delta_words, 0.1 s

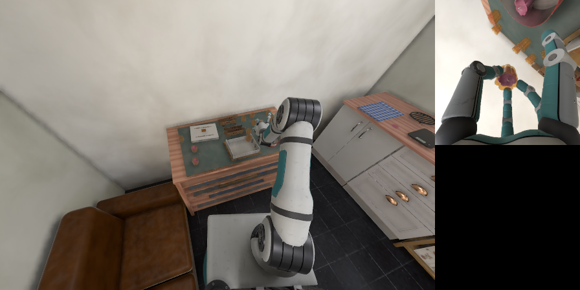R 316 711 781, 16 37 92, -97 -9 21, 37, tips 0 -26 146, 89 -29 145, 15 21 146, -16 22 147, -89 -29 145. Base. Camera 899, 0 77 64, 100 0 0

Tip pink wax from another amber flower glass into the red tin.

R right 50 up 5 away 21 tipaway 7 cw 2 tipright 6 close 15t500517491i500500500m493490495r509485492l500500500 B500500500
